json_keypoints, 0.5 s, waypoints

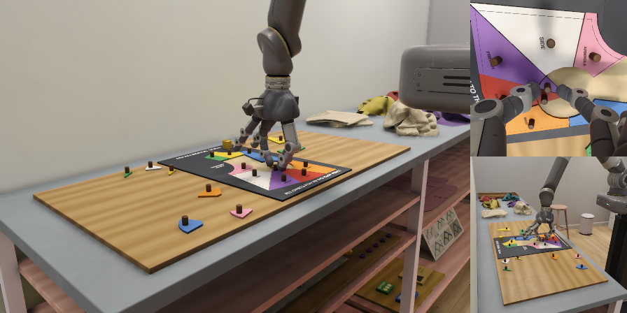R 550 22 44, 5 0 -100, 100 -2 5, 22, tips 0 -24 176, 30 121 160, 0 21 178, -30 120 161. Base. Camera -153 670 315, 77 -58 -26, -60 -80 -3
{"arm": {"points": [544.2, 22.1, 164.1, 528.8, 22.5, 43.2, 570.6, 21.7, 45.2], "thumb": [0.0, -23.7, 175.5], "index": [30.3, 120.6, 160.4], "middle": [0.0, 21.5, 178.3], "ring": [-30.3, 120.4, 160.7]}, "base": [0.0, 0.0, 0.000]}

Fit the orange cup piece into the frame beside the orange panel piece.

{"arm": {"points": [542.4, 37.2, 200.2, 526.9, 36.9, 79.4, 569.4, 38.2, 81.4], "thumb": [0.0, -23.9, 175.5], "index": [30.3, 124.2, 157.6], "middle": [0.0, 21.7, 178.3], "ring": [-30.3, 125.0, 156.7]}}
